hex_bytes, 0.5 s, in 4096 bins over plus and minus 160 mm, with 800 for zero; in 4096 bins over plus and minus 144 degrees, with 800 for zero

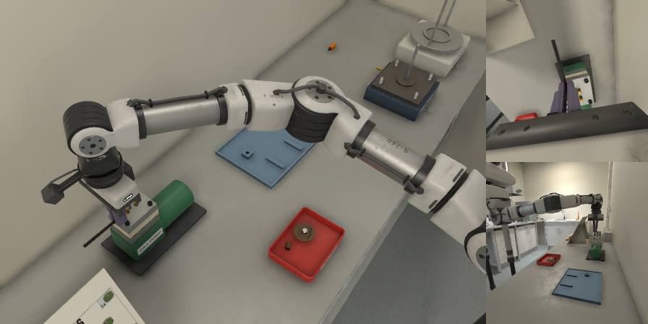R -211 696 475, 1 100 0, -76 1 65, 4. Base. Camera 866, 2 75 66, 100 -3 0

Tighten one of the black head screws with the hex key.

7F083F80080280193AFFF800800800
